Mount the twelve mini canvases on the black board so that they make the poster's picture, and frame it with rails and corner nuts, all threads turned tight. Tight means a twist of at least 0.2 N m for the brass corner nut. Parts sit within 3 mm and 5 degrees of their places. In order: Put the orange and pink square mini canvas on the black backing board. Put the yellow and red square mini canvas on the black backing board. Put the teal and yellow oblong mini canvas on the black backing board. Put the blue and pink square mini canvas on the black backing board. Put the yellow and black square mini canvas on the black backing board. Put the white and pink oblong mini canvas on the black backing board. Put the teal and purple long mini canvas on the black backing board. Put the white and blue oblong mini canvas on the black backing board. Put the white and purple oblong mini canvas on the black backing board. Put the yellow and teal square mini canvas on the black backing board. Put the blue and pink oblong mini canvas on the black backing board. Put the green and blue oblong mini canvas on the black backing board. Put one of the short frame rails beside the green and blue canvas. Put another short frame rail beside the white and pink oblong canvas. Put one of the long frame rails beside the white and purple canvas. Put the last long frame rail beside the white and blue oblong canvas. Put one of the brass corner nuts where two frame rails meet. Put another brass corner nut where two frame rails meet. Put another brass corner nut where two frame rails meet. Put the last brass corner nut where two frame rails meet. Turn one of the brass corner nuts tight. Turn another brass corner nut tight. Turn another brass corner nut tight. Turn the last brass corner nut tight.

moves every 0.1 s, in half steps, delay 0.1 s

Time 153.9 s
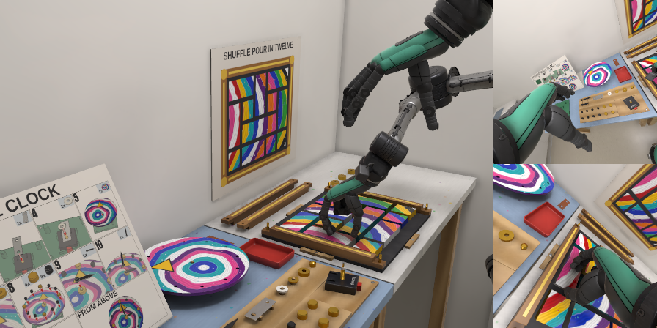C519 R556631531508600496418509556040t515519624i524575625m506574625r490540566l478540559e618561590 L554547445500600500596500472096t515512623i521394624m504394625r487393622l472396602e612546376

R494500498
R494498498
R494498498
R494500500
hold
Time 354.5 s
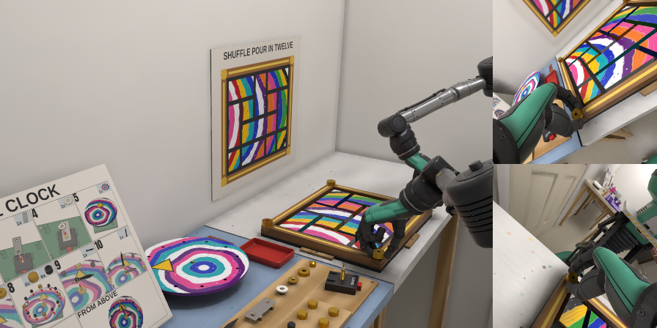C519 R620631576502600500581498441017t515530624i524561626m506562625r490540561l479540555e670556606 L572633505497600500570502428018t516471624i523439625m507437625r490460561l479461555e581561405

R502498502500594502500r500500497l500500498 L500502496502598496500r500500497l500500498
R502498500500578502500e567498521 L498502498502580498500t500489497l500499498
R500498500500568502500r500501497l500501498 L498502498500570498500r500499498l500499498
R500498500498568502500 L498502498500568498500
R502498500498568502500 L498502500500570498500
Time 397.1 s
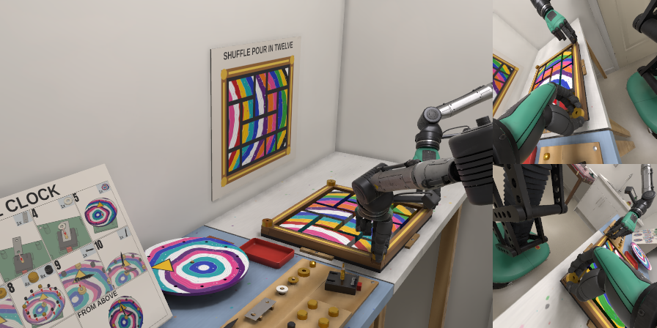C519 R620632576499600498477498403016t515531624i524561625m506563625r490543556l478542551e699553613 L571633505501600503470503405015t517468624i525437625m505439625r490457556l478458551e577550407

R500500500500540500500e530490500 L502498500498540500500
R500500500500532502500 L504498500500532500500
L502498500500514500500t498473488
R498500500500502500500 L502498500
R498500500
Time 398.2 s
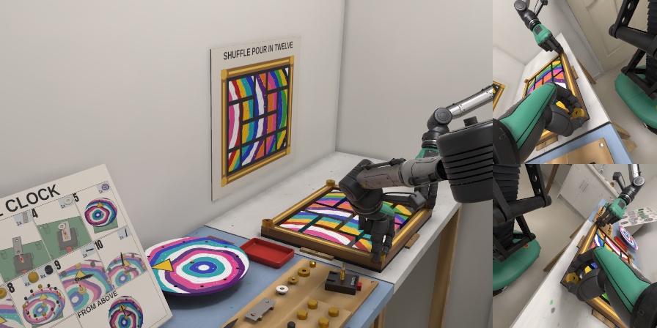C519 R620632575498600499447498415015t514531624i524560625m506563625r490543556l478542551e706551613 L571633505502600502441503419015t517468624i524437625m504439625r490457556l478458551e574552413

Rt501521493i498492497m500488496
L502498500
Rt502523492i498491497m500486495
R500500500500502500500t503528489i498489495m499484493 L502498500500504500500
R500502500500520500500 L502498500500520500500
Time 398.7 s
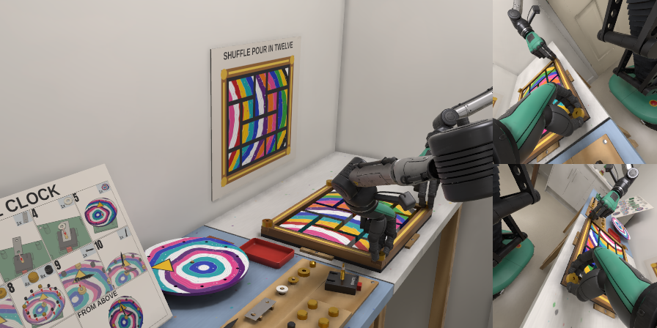C519 R620632575498600499442498419016t514530624i524560625m506562626r490543556l478542551e707551613 L571633505502600502436503424015t516468624i524437625m504439625r490457556l478458551e573553414

R500502500500538500500i498489496 L500498500500538500500
R500500500500532500500 L502496500500532500500
L502498500500516500500
Lt495473489m502511495
hold
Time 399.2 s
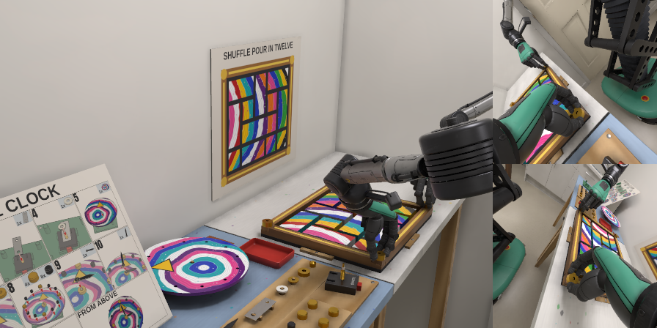C519 R620632575498600499427498431015t514530624i524559625m505562626r490543556l478542551e711550612 L571633505503600502423503437015t516468624i523437625m505440625r490457556l478458551e572554418

R500500502500502500500 L502498498500504500500
R500502502502520500500 L502498498498520500500
R500502500502538500500 L502498498498538500500i497518494m500510495
R500500500500532502500e512490499 L502498498498534500500
hold
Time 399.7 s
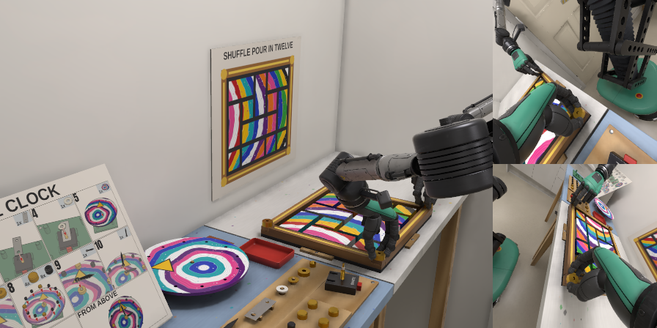C519 R620632575497600500416497445015t513530624i524559625m505562626r490543556l478542551e713549612 L571633505503600502413503451016t515469624i524436626m505439625r490457556l478458551e570555423

hold
L502498498500502500500
hold
hold
R500502502500522498500 L500498498498522500500e492496521
R500502500500540498500 L500498498500540500500
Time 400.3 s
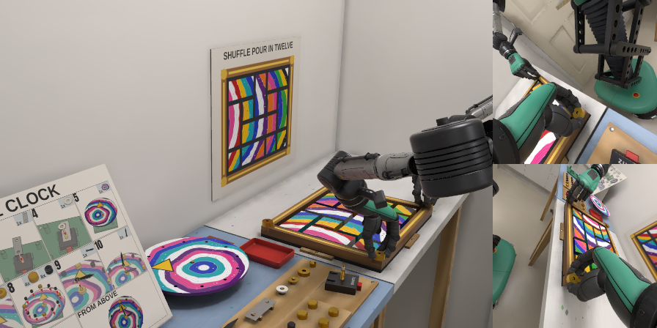C519 R620632575497600500415497447015t513530624i524559625m505562626r490543556l478542551e713548612 L571633505503600502412503453016t515468624i524436626m505439625r490457556l478458551e569555424

R500500500500532500500 L500498498500534500500
R502500502500514500500 L500498496t504475491i497522492m501511495
Rt506528489m500484493 Lt513477491i498518494m500511495
Lt512487495
R500502502502504500500 Lt512487495i497516494m499511495
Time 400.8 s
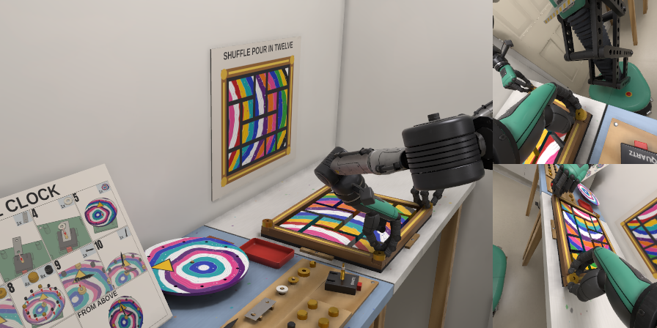C519 R620632575496600500407497464015t512531624i524559625m506563626r490543556l478542551e715549612 L572633506503600502404504471000t505452618i525440625m507443624r490457556l478458551e568555428

R502502500502522498500 Lt512487495i496516494m499512495
R502502500500538498500 Lt512486494
R500502502500532500500 Li496517494m498513494
Lt512485494
Rt508527489
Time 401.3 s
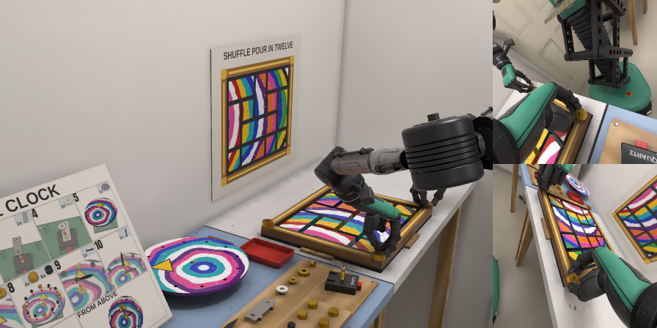C519 R620632576496600501402496482015t512531624i524559625m506564626r490543556l478542551e716551611 L572632506503600502404504471000t505451618i525440626m507443624r490457556l478458551e568555428

Li496517494m499513494
R500502502500504498500
R500502502500522498500 Lt512484493i495518493m499514493
R500502502502540498500
R500502502502534498500
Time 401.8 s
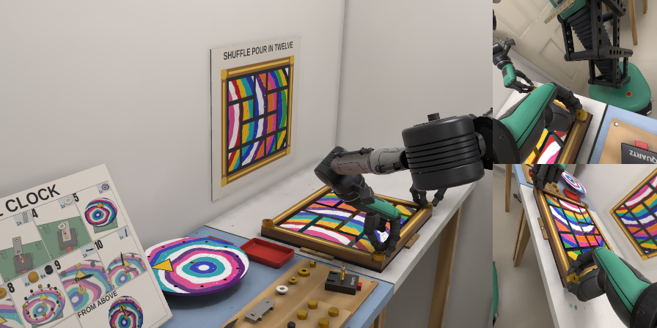C519 R620632576496600501400496491015t514531624i524559625m507564626r490543556l478542551e716552611 L572632506503600502404504471000t505451619i525440626m506443625r490457556l478458551e568555428

hold
Li497519493
hold
R502502502500504498500t507527489m499482492
R502502502500522498500 Lm500515493
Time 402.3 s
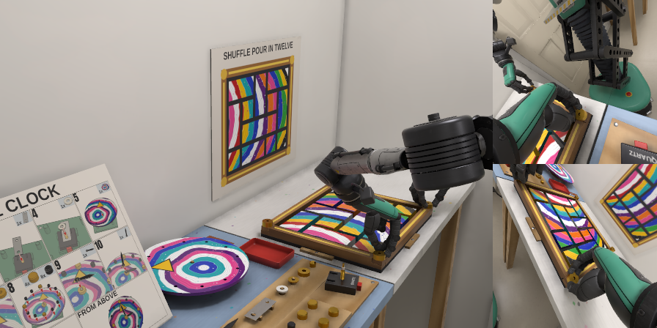C519 R620632576496600502400496502015t514531623i524559625m507564626r490543556l478542551e716553611 L572632506503600502404504471000t505451619i525440626m505443625r490457556l478458551e568555428

R500502502500540498500
R500502502502534498500
Lt512483493
hold
R502502504500502498500 Lt512483492
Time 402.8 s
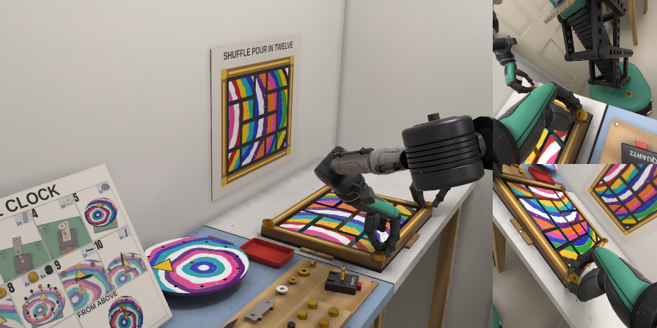C519 R619632575496600503402495521015t513531623i524558624m508565626r490543556l478542551e714555611 L572632506503600502404504471000t505451620i525441626m507443625r490457556l478458551e568555428

Rt509527489i497490496m497480491 Lt512482492i495519492
Lm498516492
R502502504500506498500
R502500504500524498500
R502500504500540500500
R502500504502532500500
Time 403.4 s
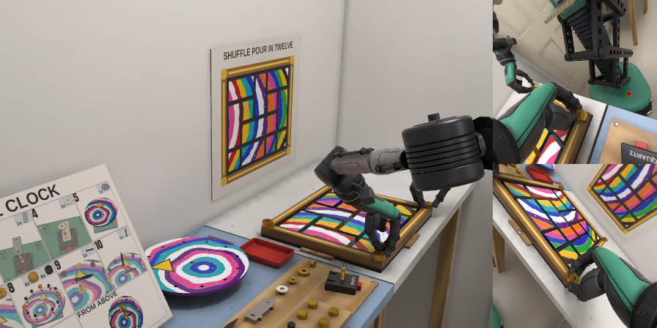C519 R619632575496600503405495530015t514531623i523559625m505564626r490543556l478542551e712557611 L572632506503600502404504471000t505451620i525440627m506443626r490457556l478458551e568555428

R502500502502516498500
hold
hold
R500500504500522498500e480504502
R500500502500540498500
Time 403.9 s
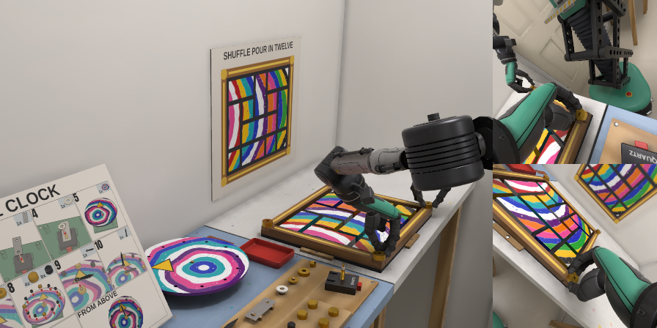C519 R619632576496600503409495540014t513532623i524559625m504564626r490543556l478542551e710558611 L572632506503600502404504471000t505451620i525440627m506443626r490457556l478458551e568555428

R502500502502534500500
Rt511527489
R502500504
hold
R502500504500506498500
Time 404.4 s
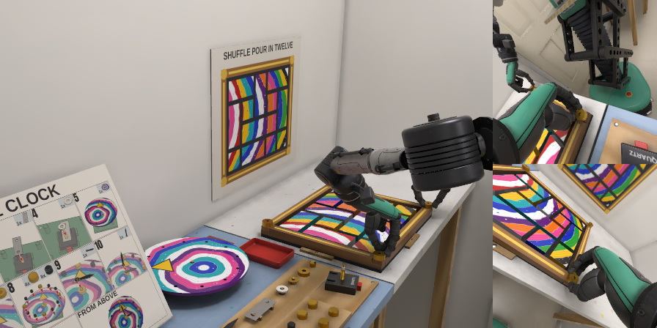C519 R619632575495600504417494555014t511532623i524559625m504564626r490543556l478542551e706560611 L572632506503600502404504471000t505451620i525440626m506443626r490457556l478458551e568555428

R502500504500524498500
R502500504500540498500
R502500502502534498500t513527489i497488495
hold
Rt502524490i497488495m501478490
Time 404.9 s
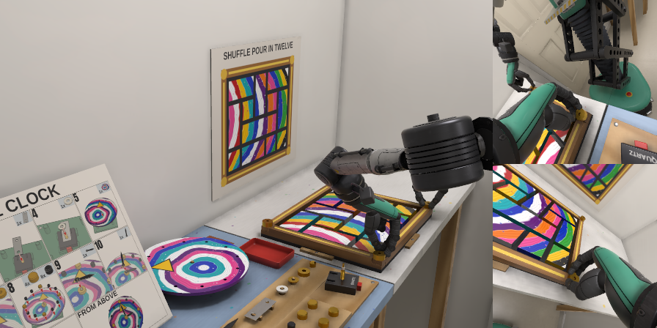C519 R618632575495600505429493570000t526543620i523555623m504562626r490543556l478542551e700563611 L572632506504600502404504471000t505451620i525440627m506443626r490457556l478458551e568555428

Rt493515494i498491497m501483493
Rt494510496 Lt512483492m499515492
R510502499500502496500t494502499i499496498m500491495r500499502l500499501 L493504489498500502500t511493497i497513495m499509495r500501502l500501501
Rt492487504i500506500m501502498r500498506l501499503 Lt507511503i499499498m500496498r500502506l501502505
Rt490476506i501513501m501510499l501498507 Lt504525504i499490499m500488499r500502505l501503506
R510502499t490473507i501513502m501511500r500499507l501498506 Lt504526505i499489499m500487500r500502507l501502506
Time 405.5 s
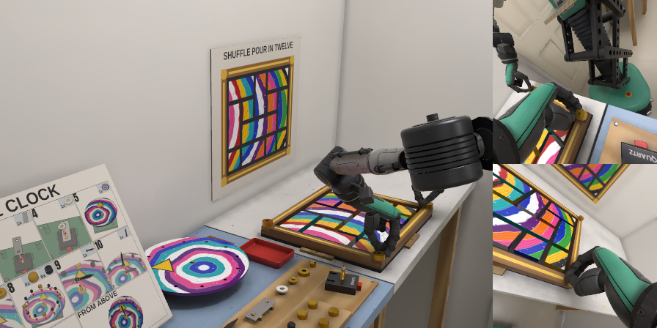C519 R618632576496600505430494571000t528547618i523559624m506561625r490541560l478541553e700563611 L572632506504600502404504471000t505451619i525438626m506441625r490459560l478460554e568555428

Rt487470506m500510501 Lt506528505i500490499m500490501r500501505l500501504
Rt486478502i500504500m500504500r500499503l500499502 Lt511521503i500496500l500500502
Rt494496500r500500502l500500502 Lt507506501r500500502l500500502
Rt499504500m500499500 Lt504499500i500501500
Rt502507500 Lt500495500
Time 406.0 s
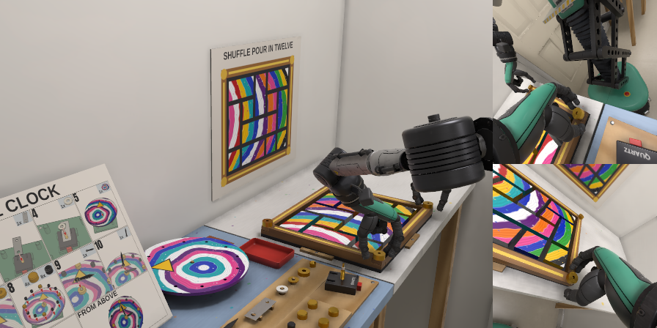C519 R619632576497600505430494571040t513516625i524571625m506572625r490540566l478539559e701563611 L571633505503600501404503471039t516482625i524428625m506429625r490460566l478461559e568555428

Lt499496500
hold
hold
hold
R500498500500492500500
R502498500500454500500e544468505
